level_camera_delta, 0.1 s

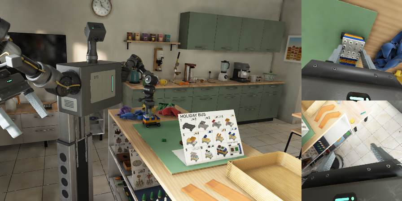R -295 214 544, 56 83 1, -8 6 -99, 110. L 7 592 1774, 0 100 0, -36 0 93, 57. Base. Camera 702, 1 26 97, 100 -5 0

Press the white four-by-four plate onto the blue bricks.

R503498503500500500500 L500516501500500501490 B500500500
